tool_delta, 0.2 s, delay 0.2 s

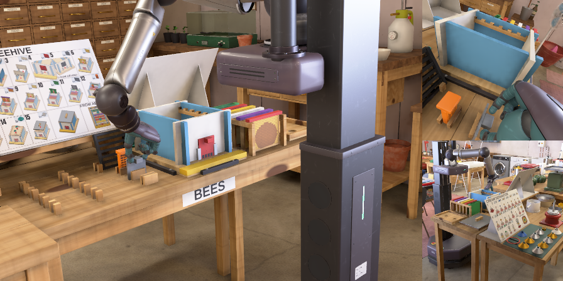R -219 436 1371, -23 94 26, 76 0 65, 17, tips 15 24 124, 15 68 126, 7 44 74, -10 40 66, -21 39 60. Base. Camera 501, -1 28 96, 100 5 0

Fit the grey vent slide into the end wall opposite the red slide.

R498500505500500500489t500505500i500492500m500500500r500500500l500500500 B500500500
